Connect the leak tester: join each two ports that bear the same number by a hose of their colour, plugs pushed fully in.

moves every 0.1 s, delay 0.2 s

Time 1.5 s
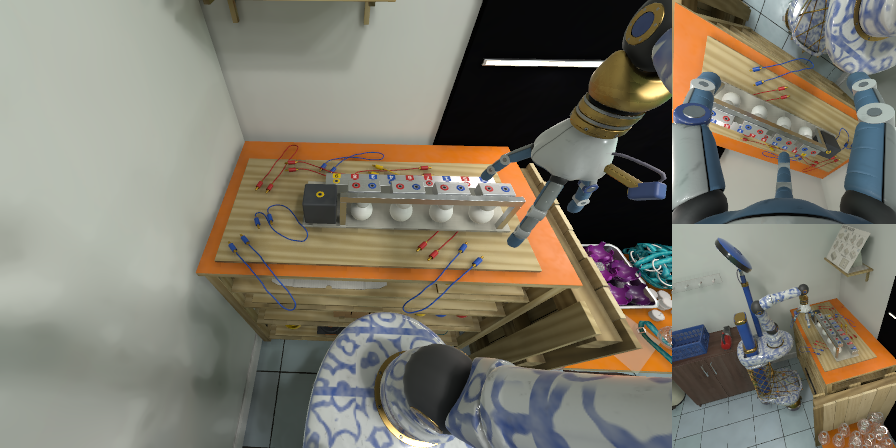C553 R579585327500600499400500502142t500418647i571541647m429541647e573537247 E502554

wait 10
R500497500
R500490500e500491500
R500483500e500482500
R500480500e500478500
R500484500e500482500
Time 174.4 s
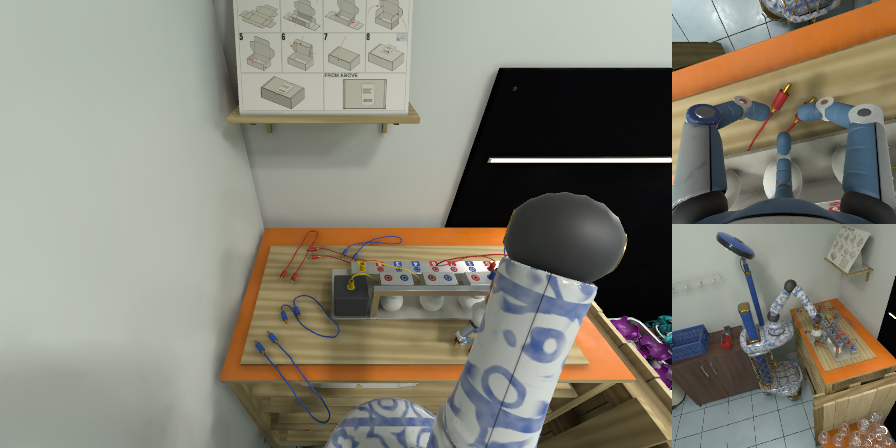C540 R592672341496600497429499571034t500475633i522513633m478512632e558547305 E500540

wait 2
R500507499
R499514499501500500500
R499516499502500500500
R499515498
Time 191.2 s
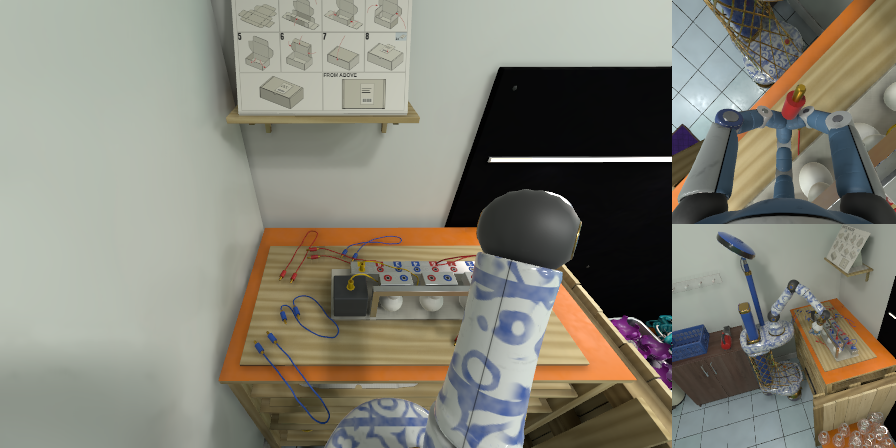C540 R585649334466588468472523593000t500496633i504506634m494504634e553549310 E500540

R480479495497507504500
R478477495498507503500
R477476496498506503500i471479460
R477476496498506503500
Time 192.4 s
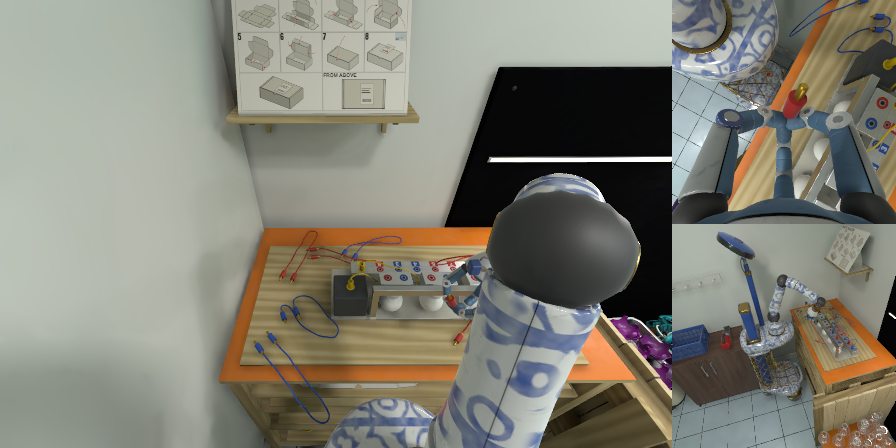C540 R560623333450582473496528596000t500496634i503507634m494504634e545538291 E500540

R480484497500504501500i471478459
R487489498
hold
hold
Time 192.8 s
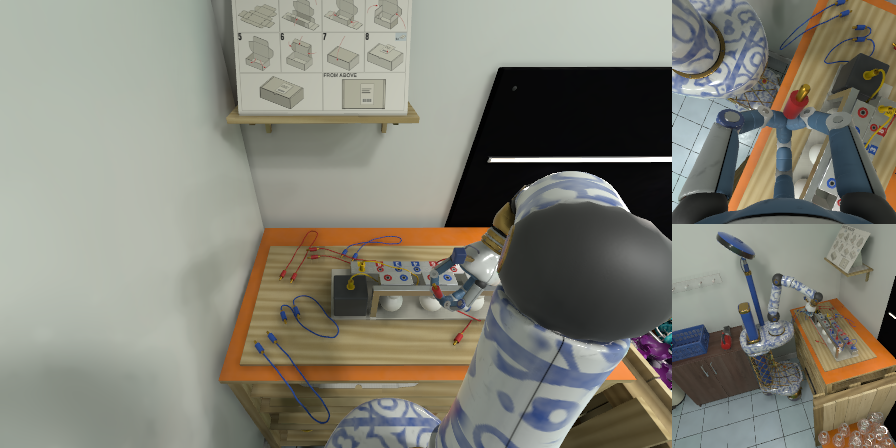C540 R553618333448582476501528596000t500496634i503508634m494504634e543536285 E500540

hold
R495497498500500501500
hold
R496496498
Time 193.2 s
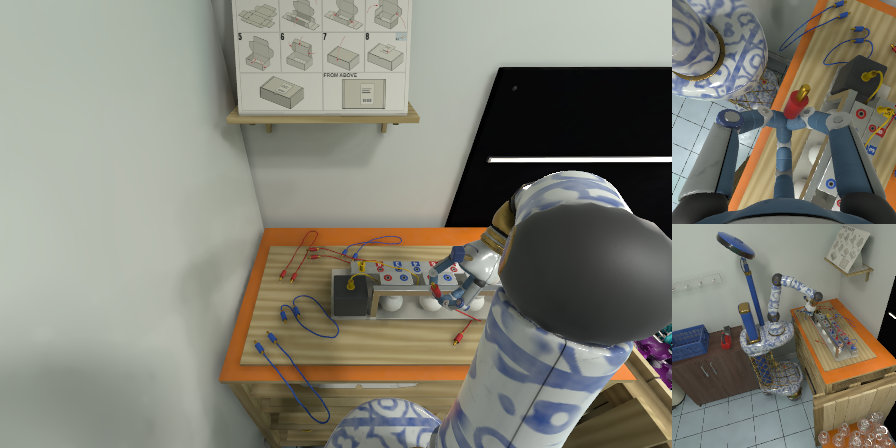C540 R553618333448582476501529596000t500496634i503508634m494504634e543536285 E500540

hold
hold
R493494498
R490490498
R486486497
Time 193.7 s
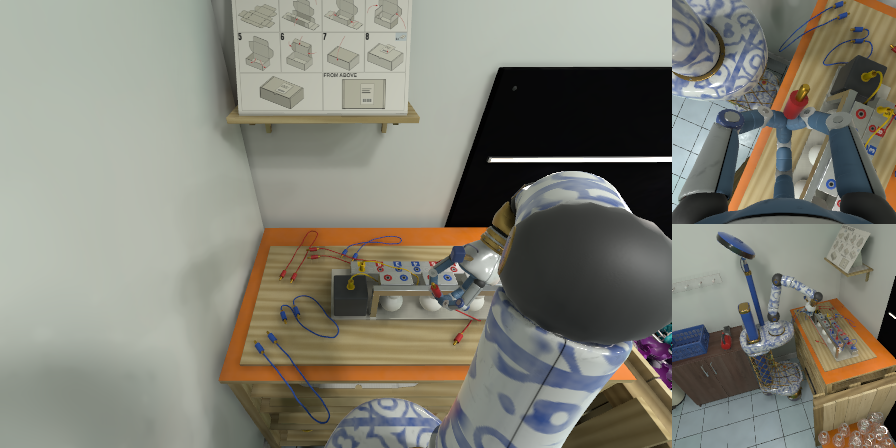C540 R553618333448582476502529596000t500496634i503508634m494504634e543536284 E500540

R482482496
R479479495
R479478495t500524474
R479478495m532481458
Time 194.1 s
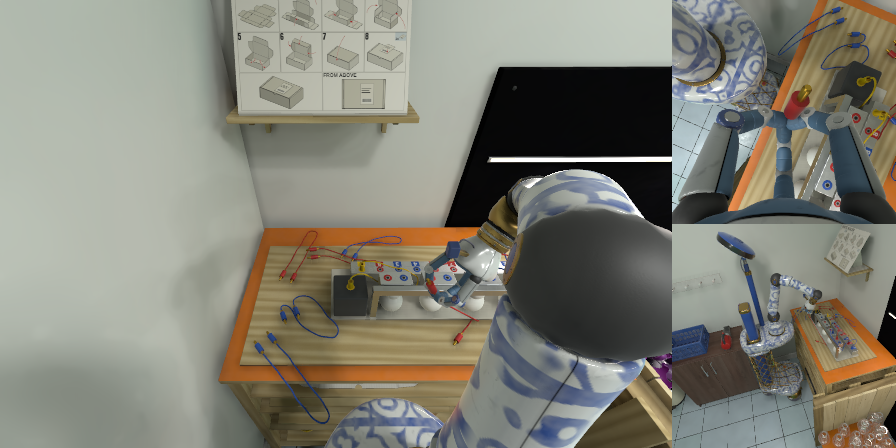C540 R548613333448582476502529596000t500496634i503508634m494504634e542534279 E500540

R480480496500500501500
R483483496
R488487497
R492492498
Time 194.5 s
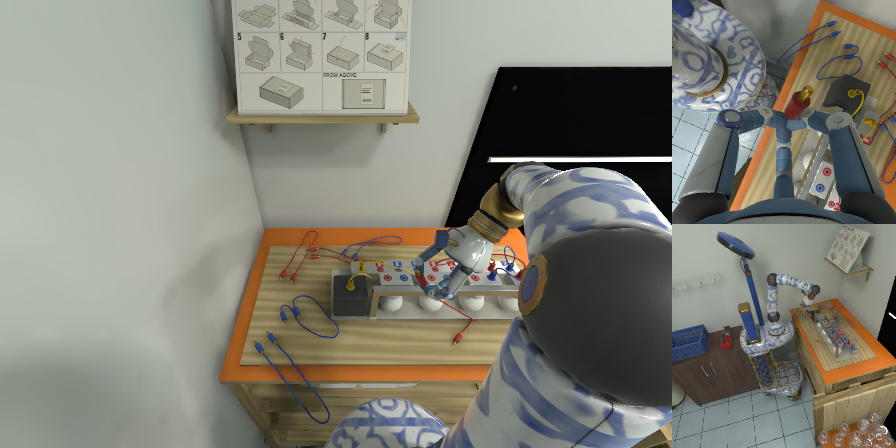C540 R542606332448582476502529596000t500496634i503508634m494504634e542533274 E500540

hold
hold
hold
hold
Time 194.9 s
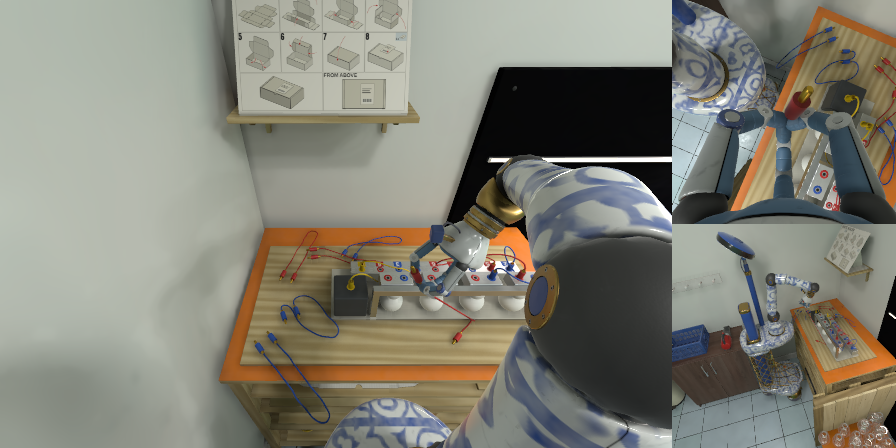C540 R540605331448582476502529596000t500496634i503508634m494503634e542533273 E500540

hold
Ri472477460
hold
hold
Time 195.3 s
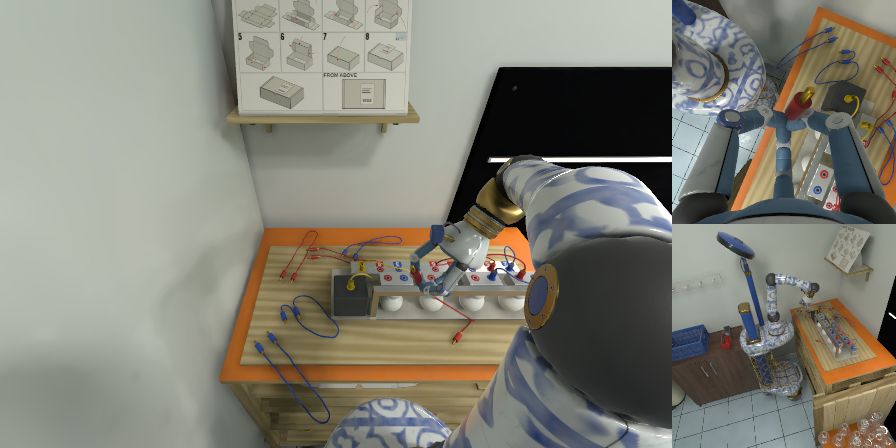C540 R540605331448582476502529596000t500496634i502508634m493503634e542533273 E500540

hold
hold
hold
hold
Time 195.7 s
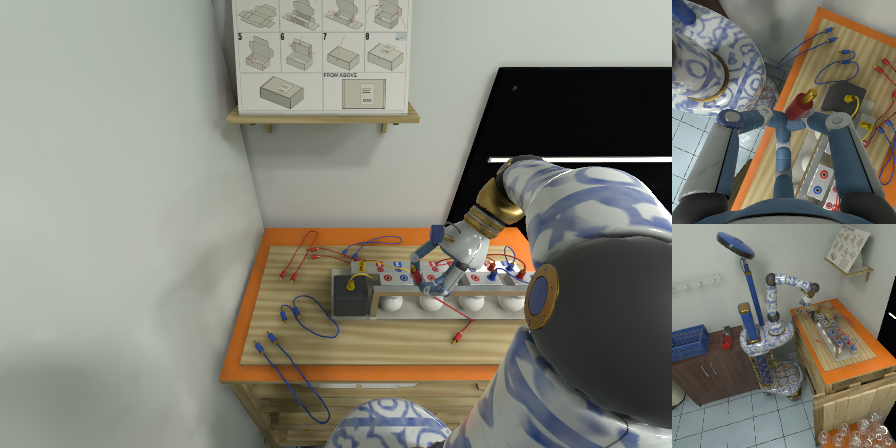C540 R540605331448582476502529596000t500496634i502508634m493503634e542533273 E500540

hold
hold
hold
hold
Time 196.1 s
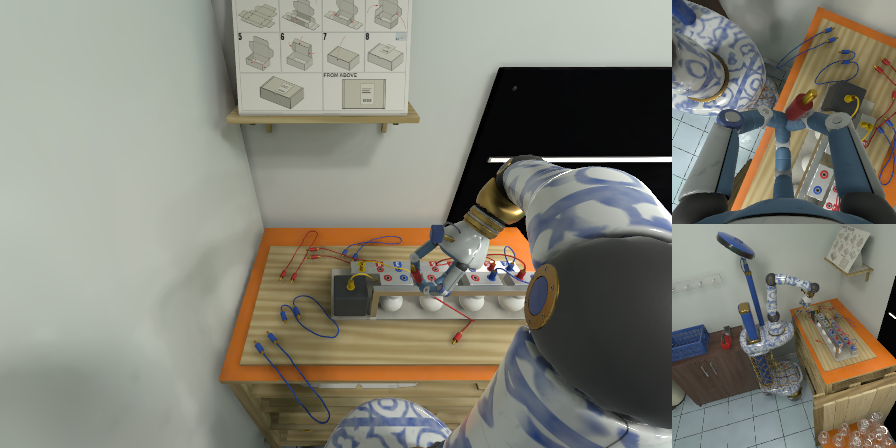C540 R540605331448582476502529596000t500496634i502508634m493503634e542533273 E500540

hold
hold
hold
hold
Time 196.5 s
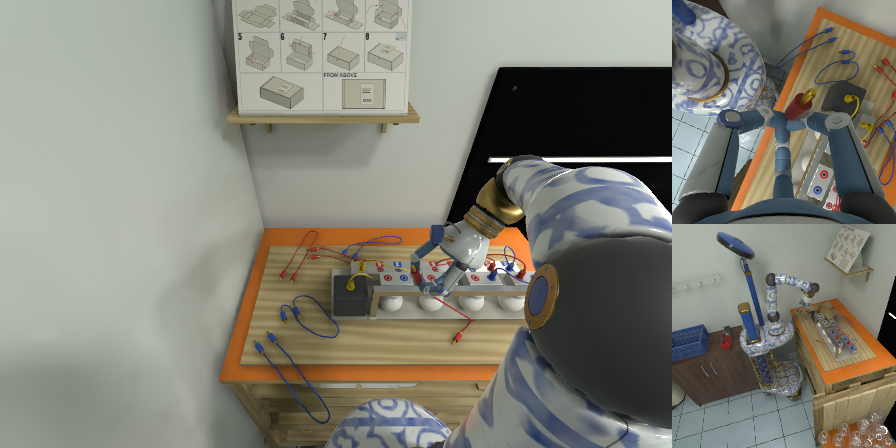C540 R540605331448582476502529596000t500496634i502508634m493502634e542533273 E500540

hold
hold
hold
hold
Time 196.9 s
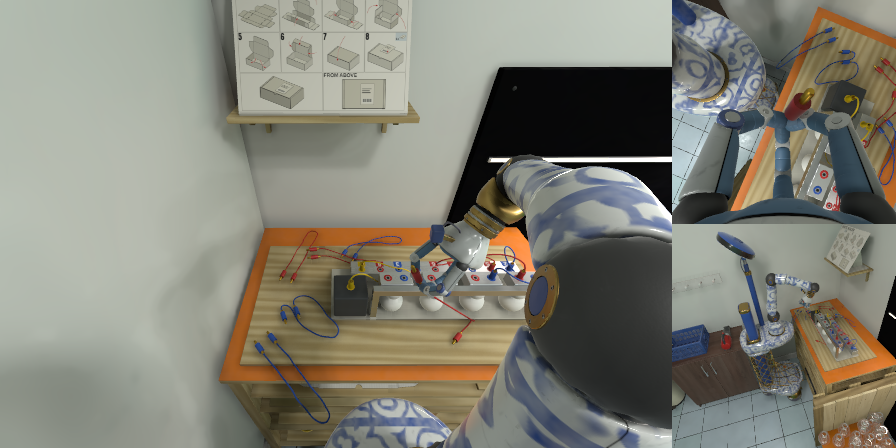C540 R540605331448582476502529596000t500497634i502507634m493502634e542533273 E500540

hold
R496496498
hold
R494495499
R491494500
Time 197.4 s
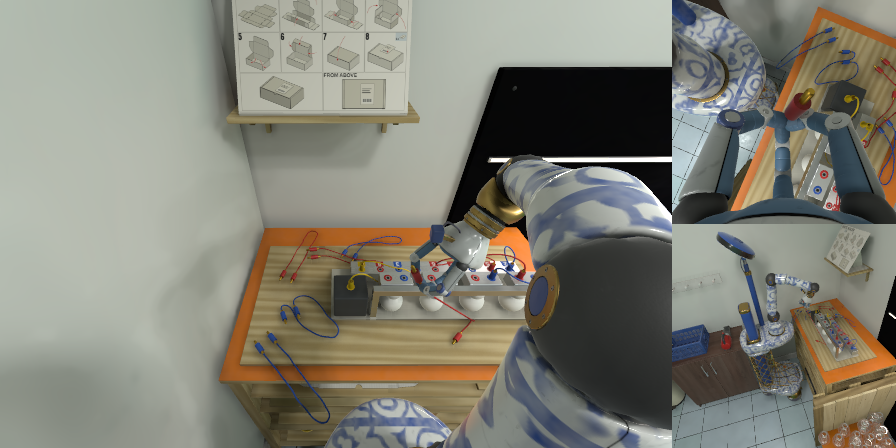C540 R540605331448582476502529596000t500497634i502507634m493502634e542533273 E500540

R488492500
R485491500
R483490500
R482490500
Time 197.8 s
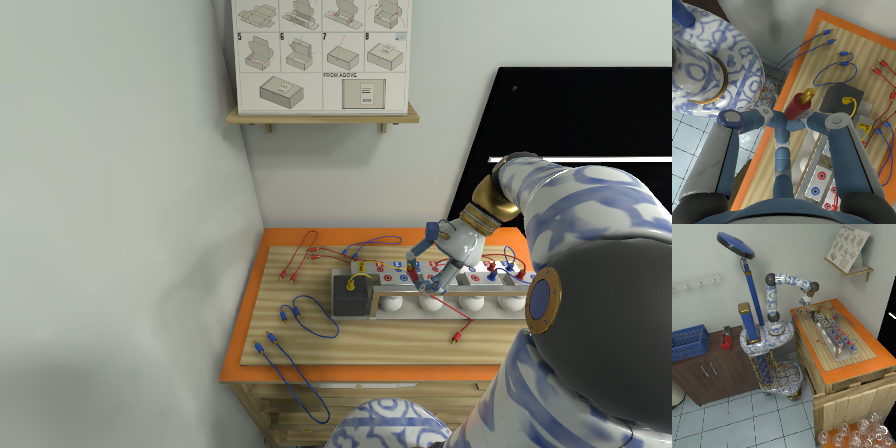C540 R537603332448582476502529596000t500497634i502507634m493502634e541533272 E500540

R482490500
R487493502t500522478i475479466m532484464
R489494503t500519482i478481472m529486471
R488494502t500516485i481483478m525488477
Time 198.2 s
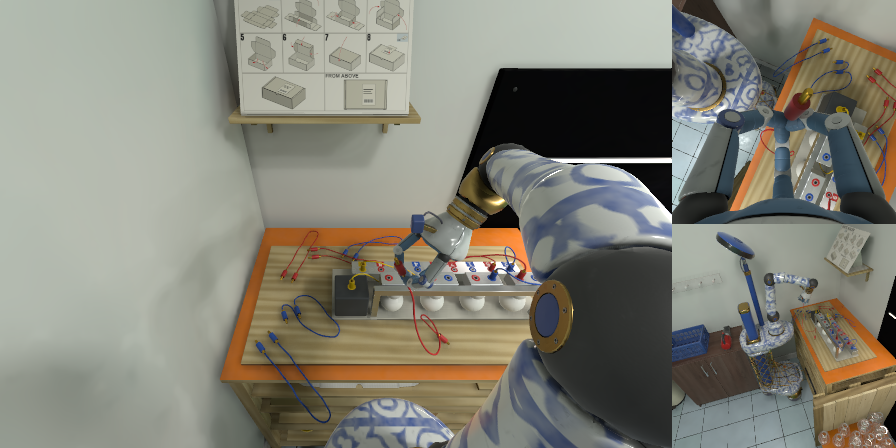C540 R531600333448582476501529596000t500496634i502507634m493502634e541533271 E500540

R491495502t500513488i485485483m522490482
R495497502
R497499501500500501500
R498499500
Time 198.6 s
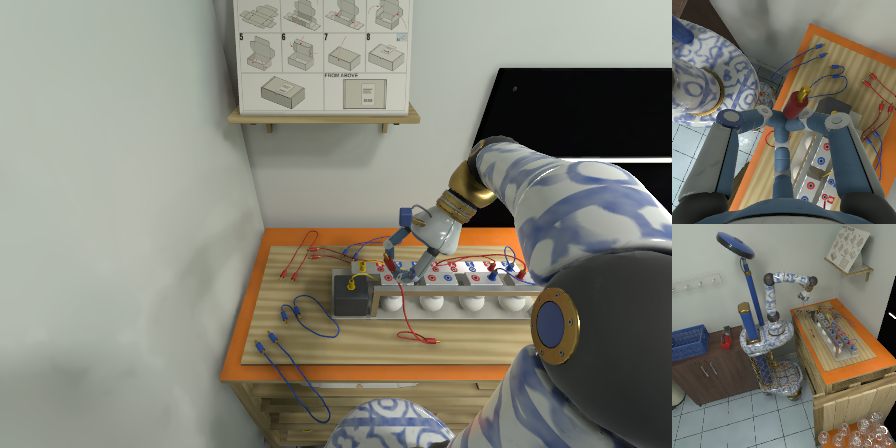C540 R527598334448582476502529596000t500495634i501507634m492501635e541533270 E500540

hold
hold
hold
hold
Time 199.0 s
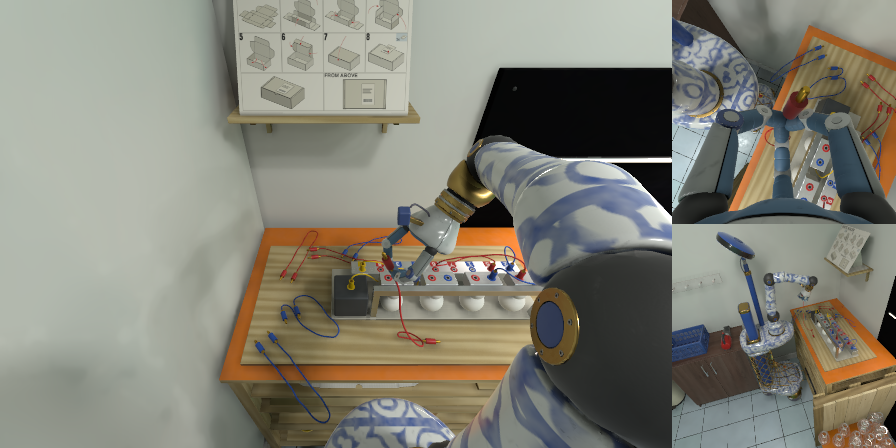C540 R527598334447581476501529596000t500495634i501507634m492501635e541533270 E500540

hold
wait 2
R494509501501501495500t500513490i486486485m520491484
R487520503502503490500t500511492i489487488m518493487
R477534504504505484500t500510492i490488489m517493488
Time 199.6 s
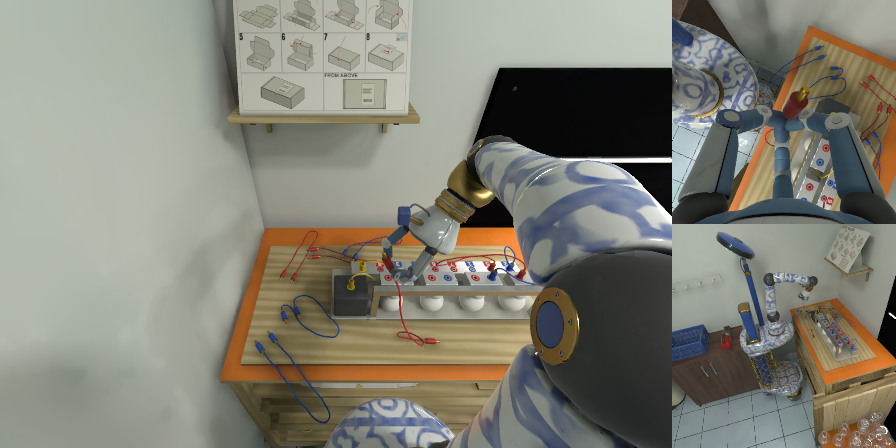C540 R526598334448582477502529596000t500495634i501507634m492501635e541533270 E500540

R470546506506507478500
R467551507507508474500m517493487
R468553507507510472500i489487488
R475553506508513470500
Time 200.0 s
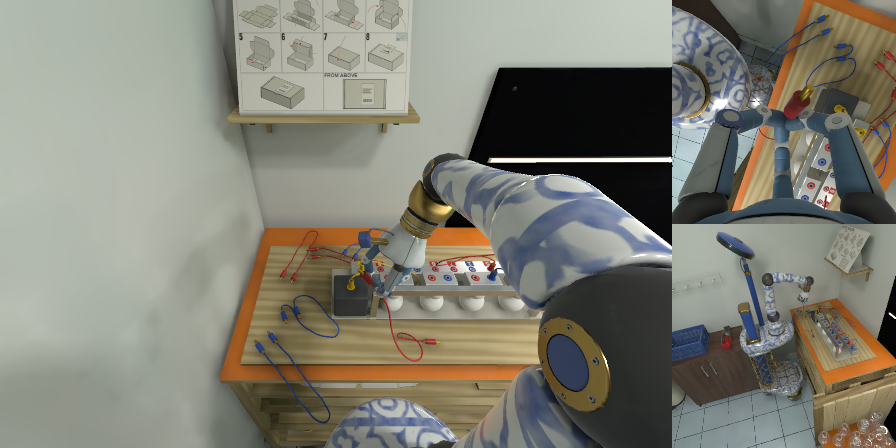C540 R515619336476596487519518597000t500495635i502508634m492501635e539533268 E500540

R483552505508514469500t500511491m518493486
R492556504507512475500m517493487
R499561503505509483500t500510492i490488489e467513538
R503564501504507488500m516494488
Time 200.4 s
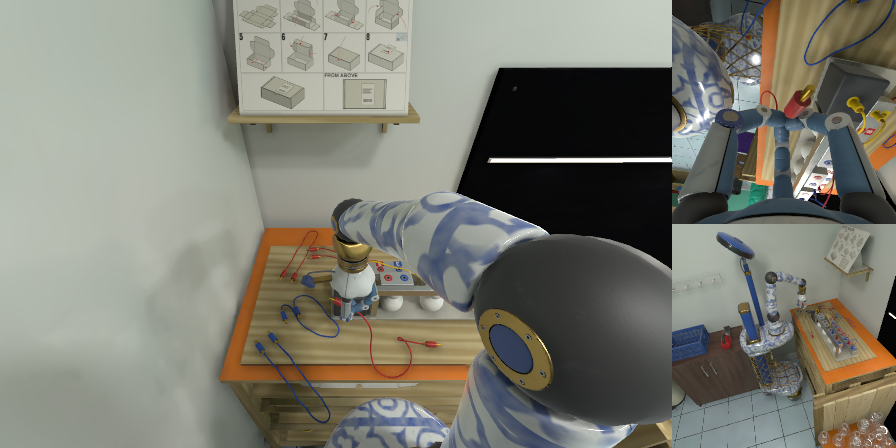C540 R508639339513599497538498593000t500494635i502507634m493501635e529535281 E500540

R503564501503505491500
R503560500503504493500
R502553500503503494500
R501535500i491488490m516494489
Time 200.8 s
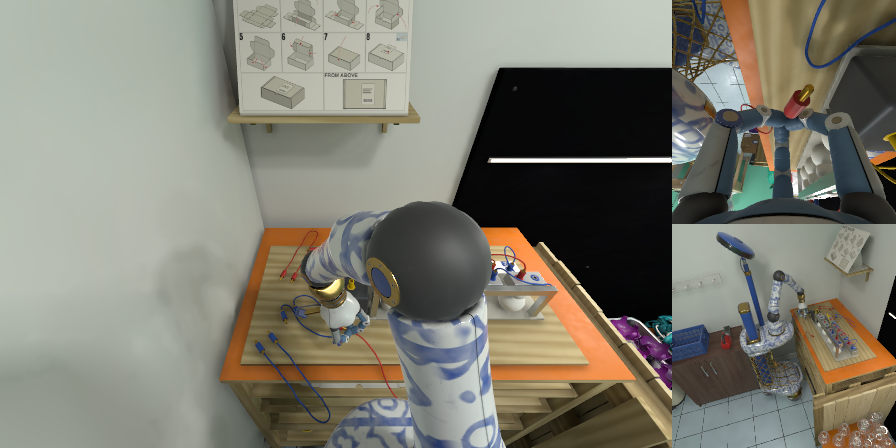C540 R510667339531595499545486588000t500494635i502507634m493501635e513544298 E500540

R501518500i491489490m515494489
R502507500t500504495i496492493m510497492
Rt500494497i507498496m499504495
Rt500488498i514502498m492508497
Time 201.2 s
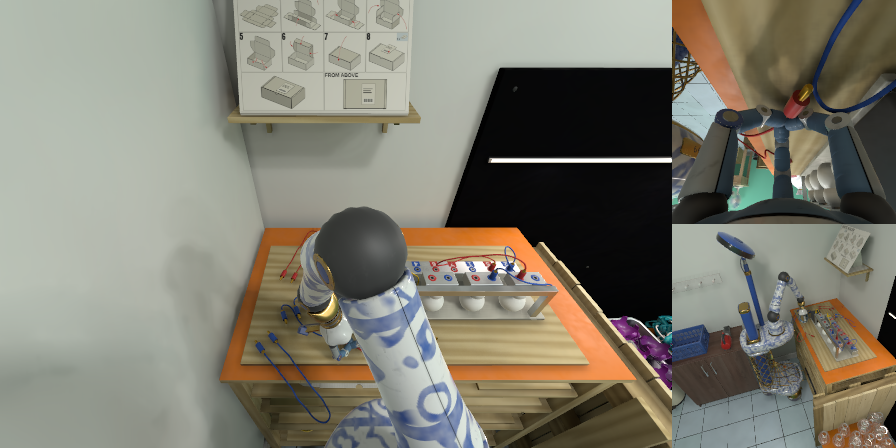C540 R510680339534594501546483587000t500494635i502507634m492501635e506550303 E500540

Rt500488500i514504500m491509499
Ri510504501m493505501
Rt500497500i504501501
hold
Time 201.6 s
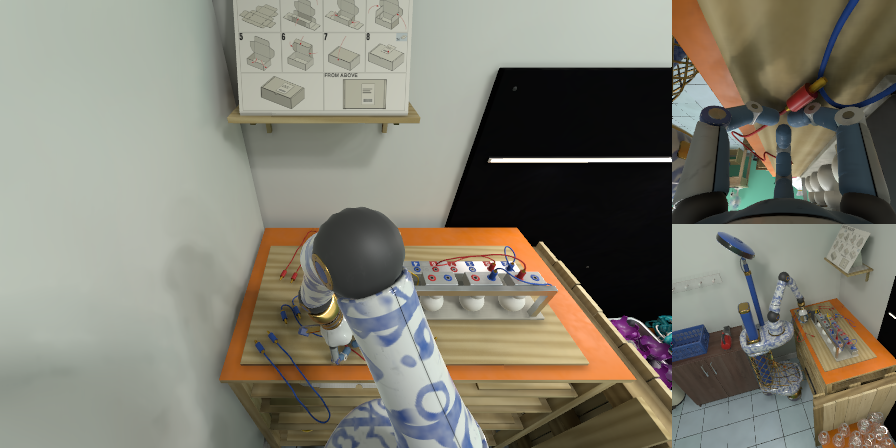C540 R510680339534594501546482587018t500482633i514509632m486509632e506550303 E500540

R500499500
R500495500
R500490500
R500484500
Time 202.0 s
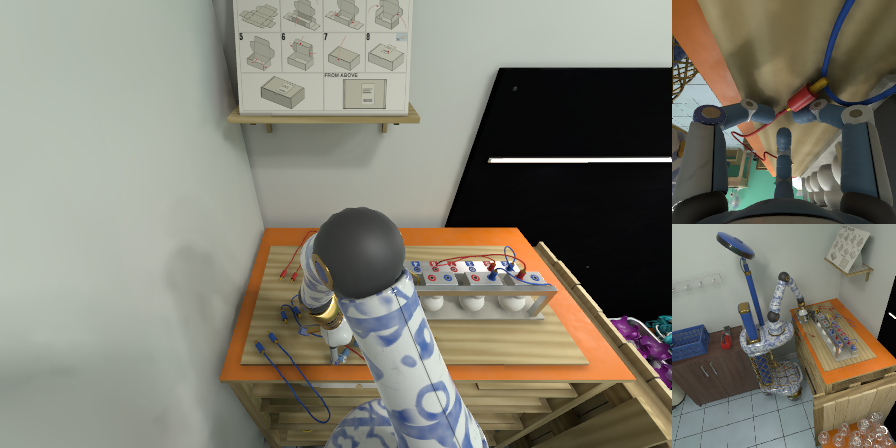C540 R510680339534594501546482587022t500480633i516510633m484509633e507550303 E500540

R500480500
R500487499
R500496500
hold
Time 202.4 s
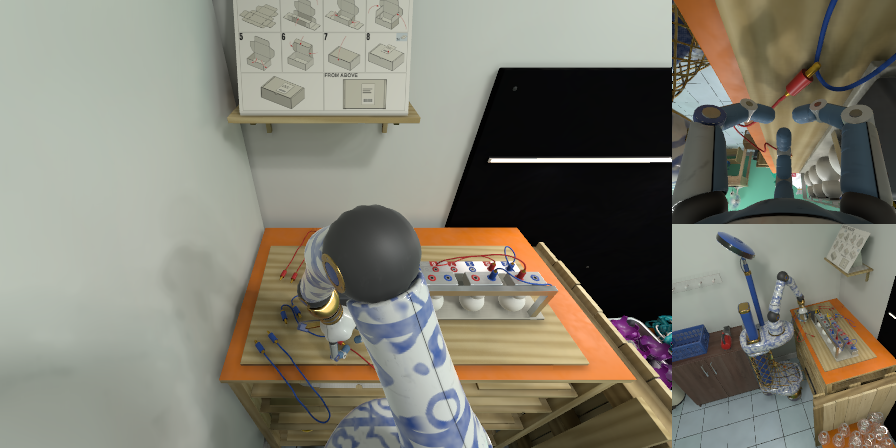C540 R510673339534594501546482587022t500480632i516509633m484509633e510546299 E500540

hold
hold
hold
hold
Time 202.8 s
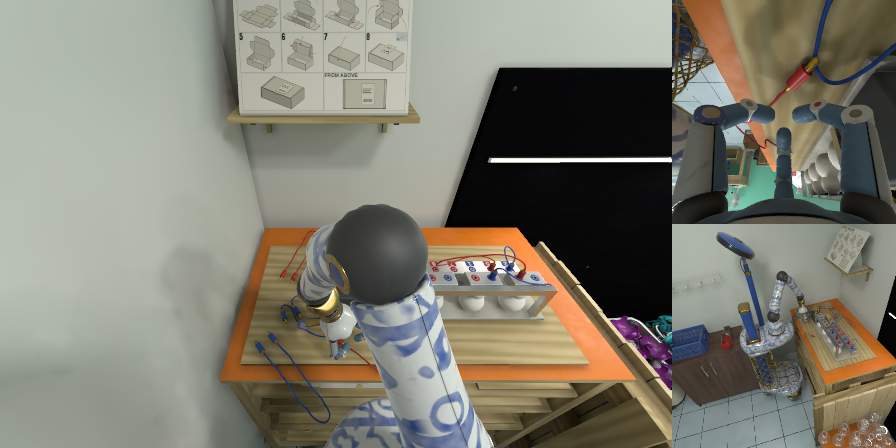C540 R510673339534594501546482587022t500480632i516509633m484509633e510546299 E500540

R500489500t500502499i498499499m502499499
R500476500t500504498i495497497m505497497
R501459499500499501500t500501500i498499499m502499499
R501446500499498502500t500503499i496498498m504498498
R500439500499498502500t500499502i502501502m498501502
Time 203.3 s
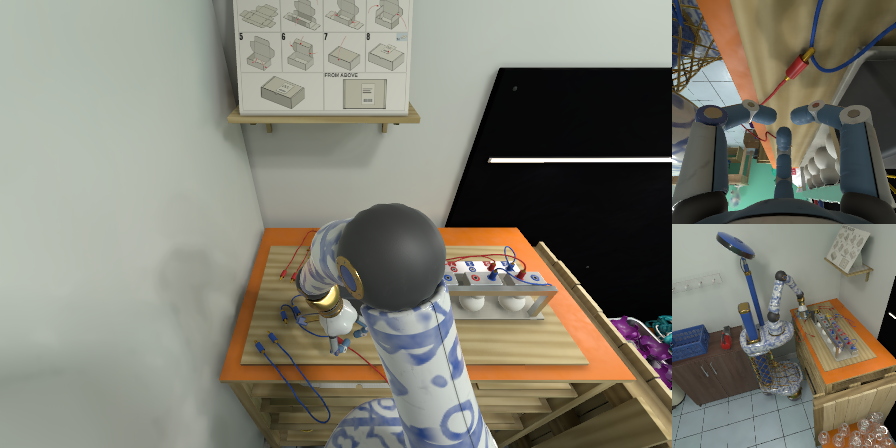C540 R510663339533594501546483587016t500483631i513508631m487507631e516541293 E500540

R500442500500496504500t500499501
R500461500500490510500
R500485499500483517500
R499513499501477523500
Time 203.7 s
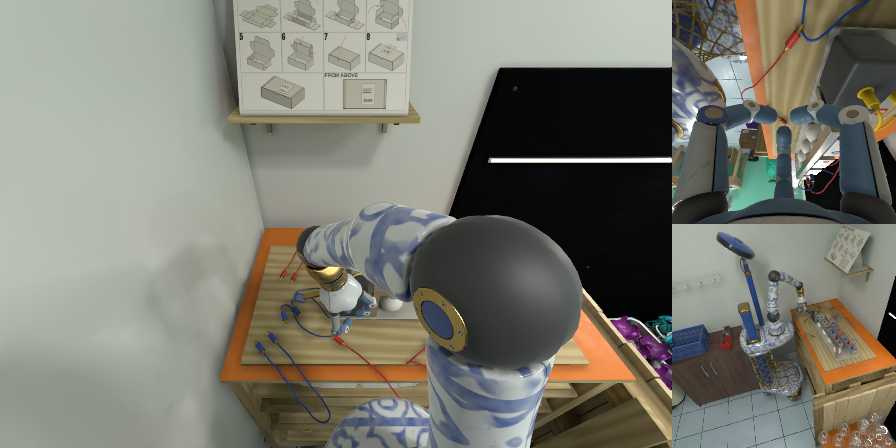C540 R510640339524597504539487591018t500482633i515508633m486508632e529534278 E500540

R499534499503475525500
R500538500506478523500
R501533500508482518500
R502530499508484516500
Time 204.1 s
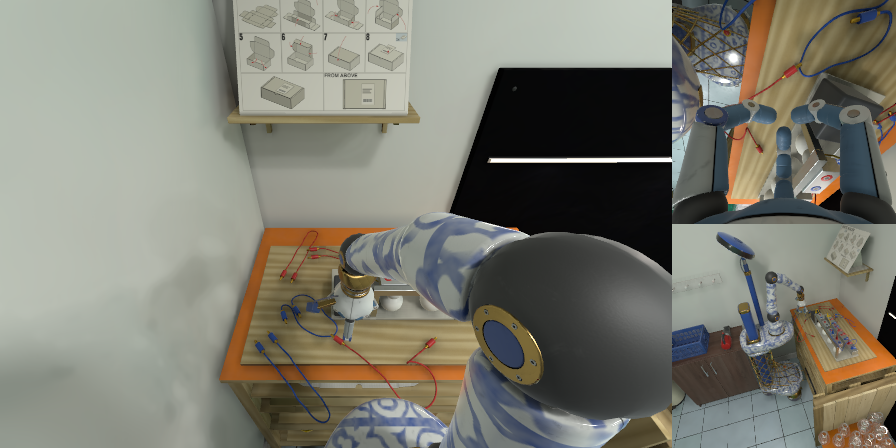C540 R508651339488599509510492599019t500482633i515509633m485508633e534534276 E500540

R502531499507485514500
R501534501506488511500
R501531500505492508500e512512539
R501522499
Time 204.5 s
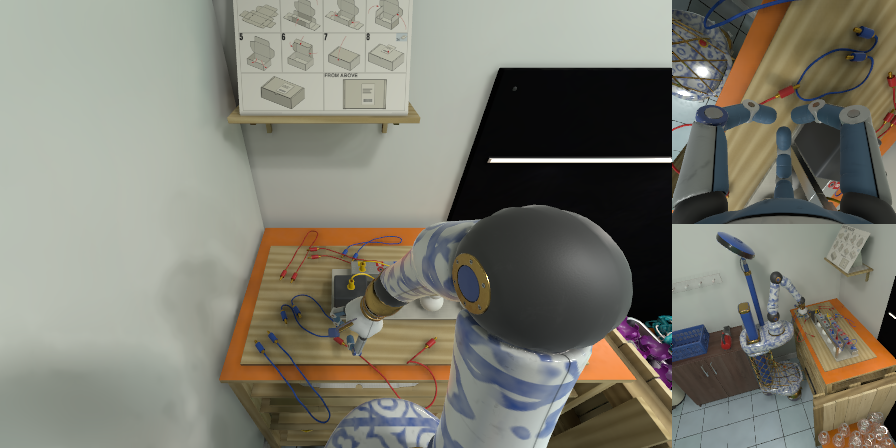C540 R507664339465593514491482598019t500482633i515509633m485508633e535537288 E500540

R501511499
hold
R500501500
hold
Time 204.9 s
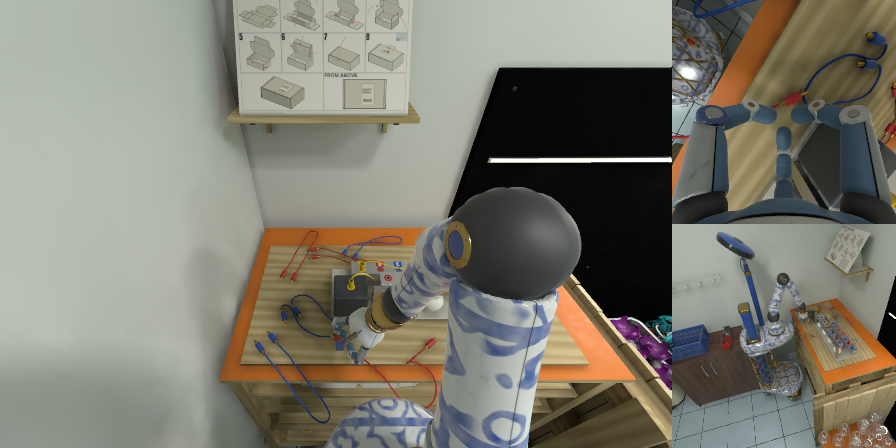C540 R508670339461591515489479597019t500482633i515509633m485508633e538539296 E500540

hold
hold
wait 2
R498507500
R497515500
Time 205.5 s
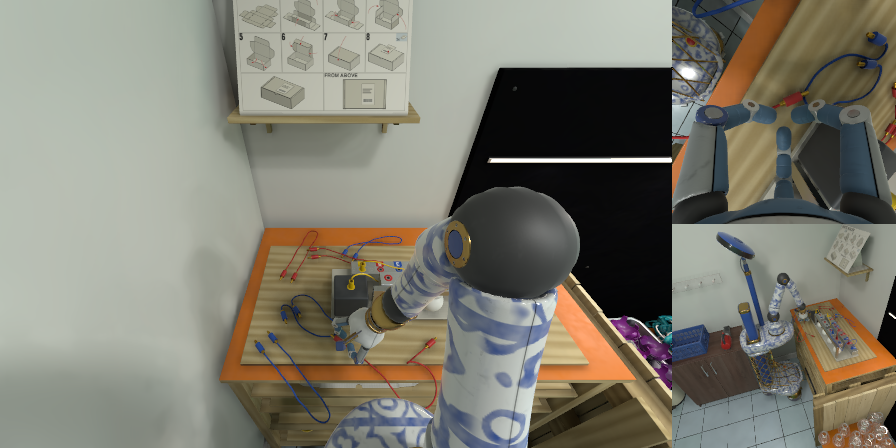C540 R508671339461591515489479597019t500482633i515509633m485508633e538539296 E500540

R497519501500499500500
R497517501
R498510500
hold
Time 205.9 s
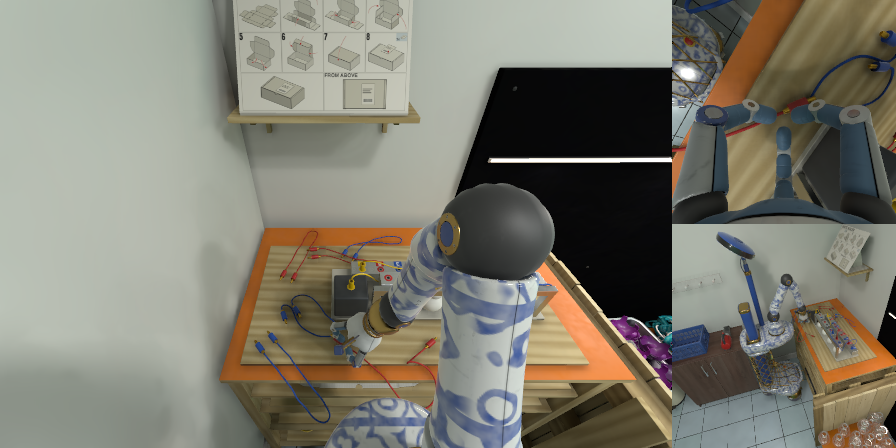C540 R506678339461591514488479597019t500482633i515509633m485508633e539544305 E500540

hold
hold
R500500500
R500502500
R500504500
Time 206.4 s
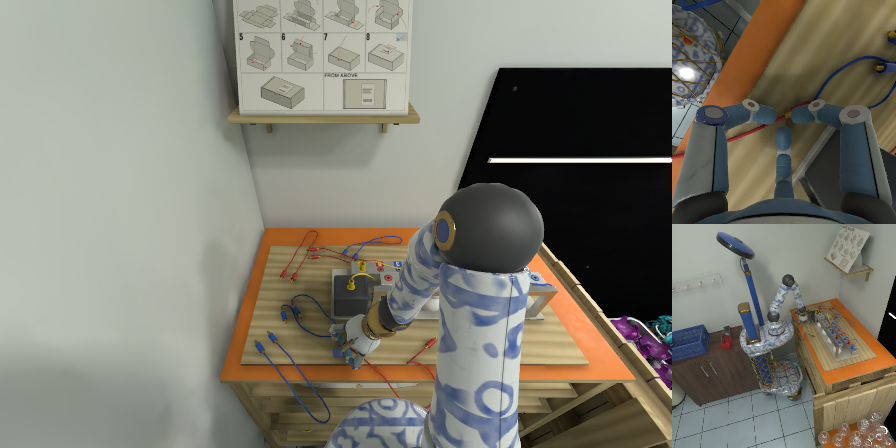C540 R506679339461591515488479597019t500482633i515509633m485508633e539544306 E500540

R500504500
R500504500
R500503500
R500499500
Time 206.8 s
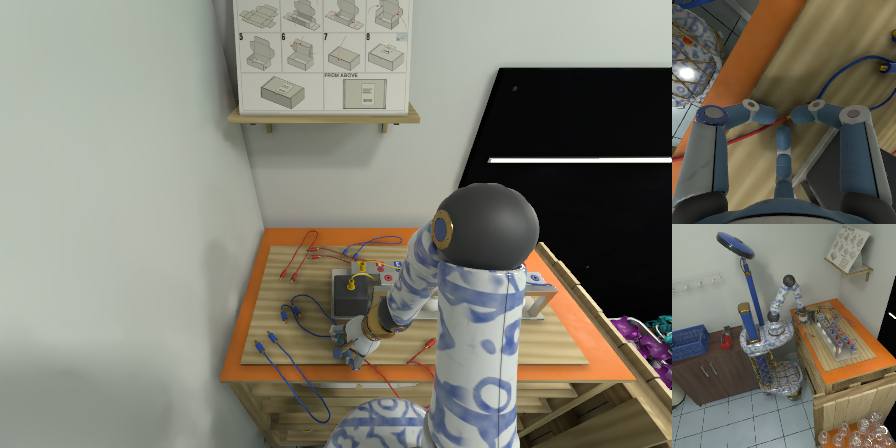C540 R506680339461591515488479597019t500482633i515509632m485508633e539545308 E500540

hold
hold
hold
hold
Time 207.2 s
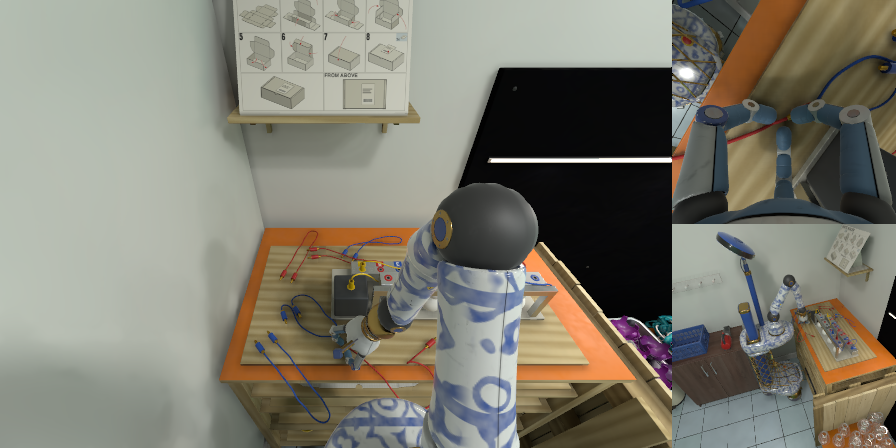C540 R506680339461591515488479597019t500482633i515508633m485508633e539545307 E500540

hold
Rt500505500i496498500m503498500
Rt500502499i497499498m503499498
Rt500501500i499499500m501500500
Rt500500499i499499499m501499499
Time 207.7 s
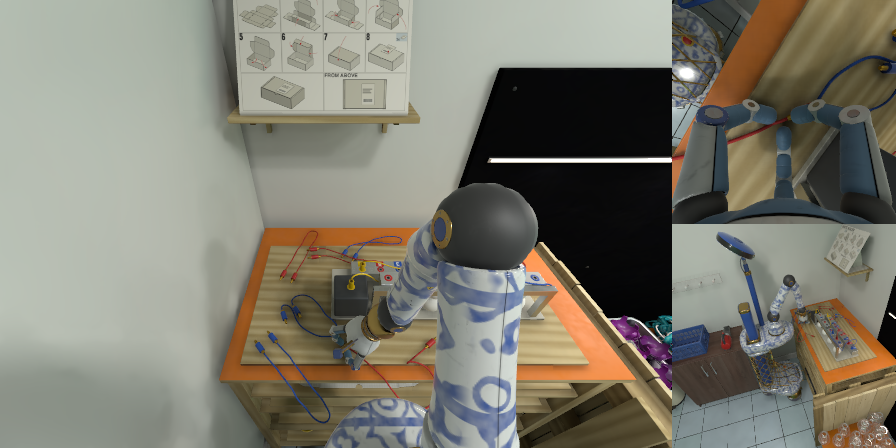C540 R506680339461591515488479597015t500485633i514508633m486508633e539545307 E500540

Rt500503499i496497498m504497498
Rt500502501i499500501m501499501
Rt500501500i498499499m502499499
Rt500500501i501501501m499501501
hold
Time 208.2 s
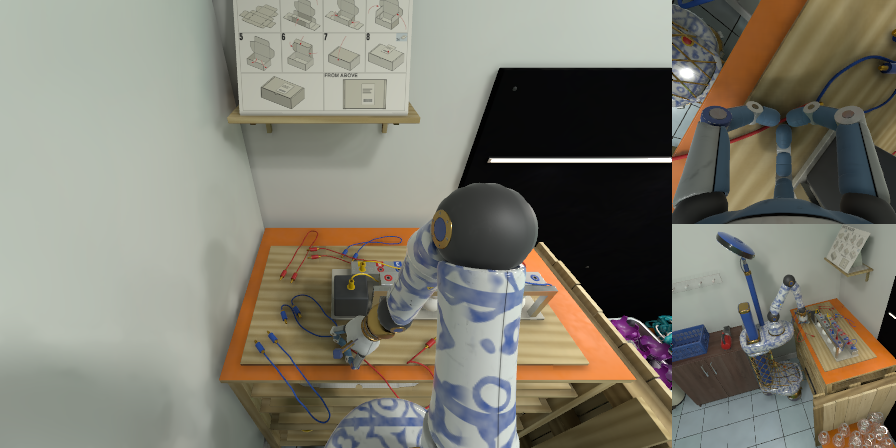C540 R506680339461591515488479597009t500487632i511506632m489506631e539545307 E500540

R500501500
hold
R500501500
R500501500t500505500i497498501m503498501
Ri496498501m504498501
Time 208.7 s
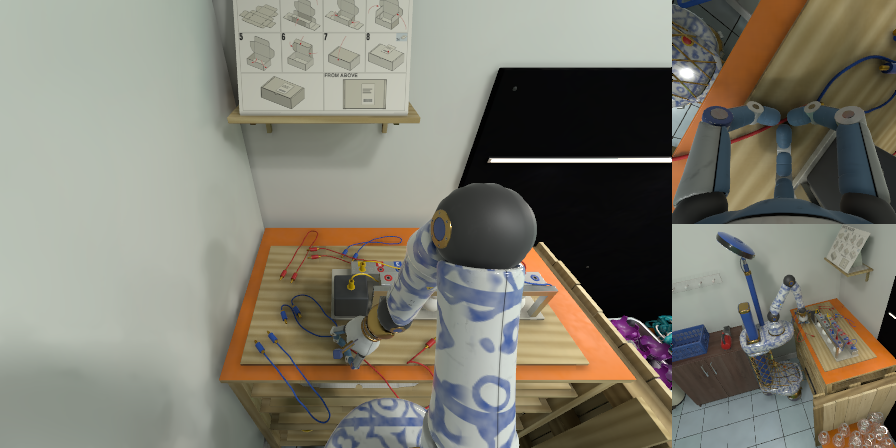C540 R506680339461591515488479597010t500487633i511506632m489507632e539545308 E500540

Rt500505500i496498500m504498500
Rt500505500i495498500m505497500
Rt500505500i495498500m505497499
Rt500506500i495498500m505496499
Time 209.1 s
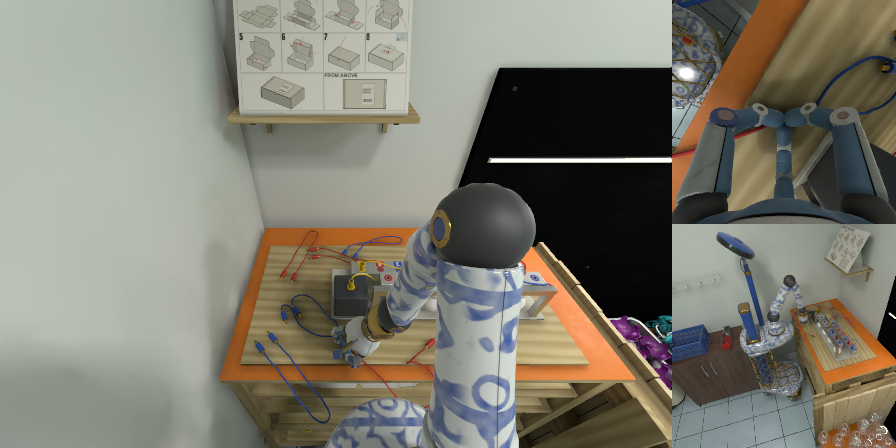C540 R506681339461591515488479597001t500492633i507504633m492505634e539546308 E500540

R500499500t500501499i495497499m506496498
R500497501i494496498m507495497
R500493501t500505497i496497497m505497496
R500487500t500509495i493496494m508496493
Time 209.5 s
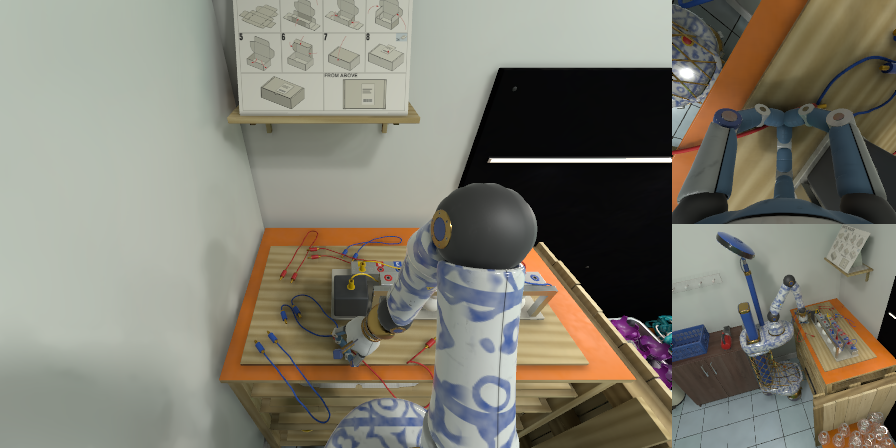C540 R506680339461591515488479597000t500492635i506503635m493503636e539545307 E500540

R500483499t500511493i490495491m511494490
R500482500t500511492i489494490m512493489
R500484500
R500491500
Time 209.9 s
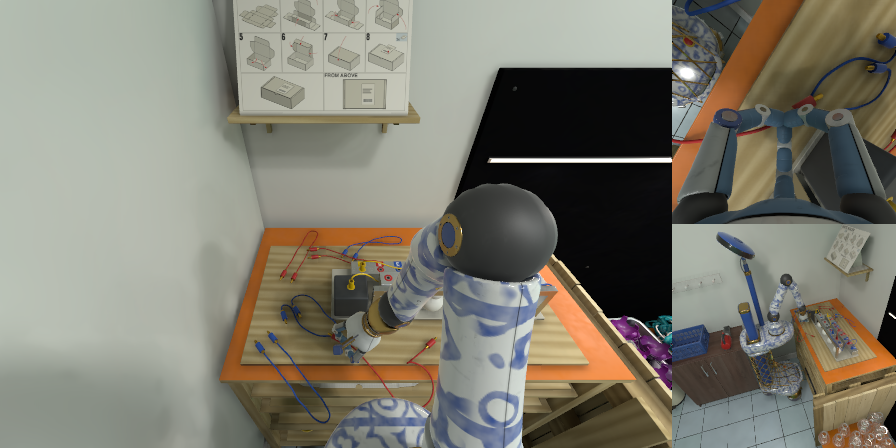C540 R506673339461591515488479597000t500493635i505504634m493505635e538541300 E500540

hold
hold
hold
hold
